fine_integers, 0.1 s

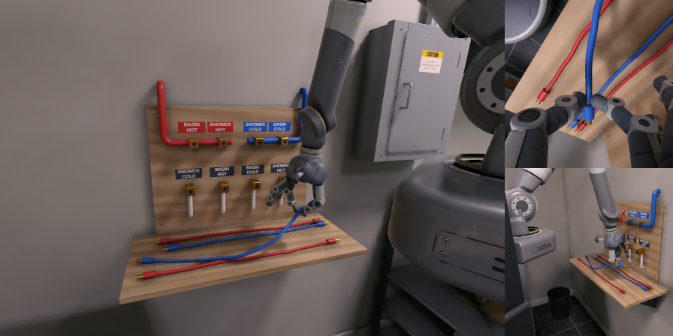R 470 -206 122, 15 -9 -99, 98 11 14, 4, tips 0 -15 175, 30 94 176, 0 12 177, -30 94 176. Camera 111 442 435, 63 -73 -25, -75 -66 3
46993,-20569,12176,19895,22078,472,368,0,-1476,17522,3035,9380,17632,0,1222,17688,-3034,9410,17624

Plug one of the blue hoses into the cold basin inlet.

48215,-19192,13270,18100,23486,1304,0,0,1507,15834,3034,9408,17613,0,-3076,14896,-3034,9360,17621
